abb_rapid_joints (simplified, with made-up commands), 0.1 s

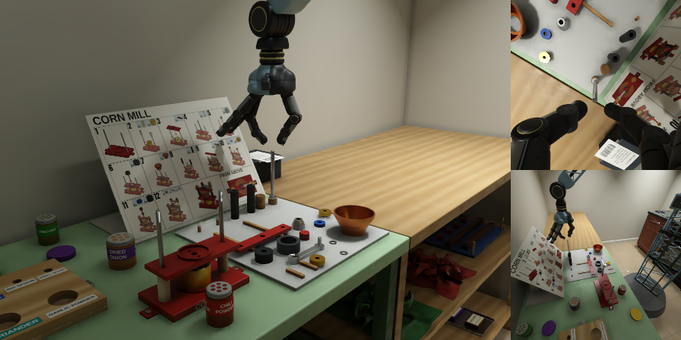R joints 47 67 16 68 -20 48 -35, 715 -518 188, 0 0 -100, 99 15 0, 23, tips 0 -24 176, 30 124 158, 0 22 178, -30 119 162. Torso joints 810. Camera 320 546 431, 37 -89 -28, -92 -38 -1
MoveAbsJ [47.1,67.2,16.2,67.9,-20.5,47.7,-35.1], v10, fine, tool0;
g_MoveTo 23.4;
Set_thumb [0.0,-24.5,175.8];
Set_index [30.3,123.6,158.0];
Set_middle [0.0,22.2,178.1];
Set_ring [-30.3,119.3,161.7];
Set_torso [810.1];

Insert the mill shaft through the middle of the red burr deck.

MoveAbsJ [47.0,67.2,16.1,68.1,-20.5,47.3,-35.0], v10, fine, tool0;
g_MoveTo 24.1;
Set_thumb [0.0,-24.9,175.9];
Set_index [30.3,125.2,157.2];
Set_middle [0.0,22.5,178.2];
Set_ring [-30.3,124.0,157.3];
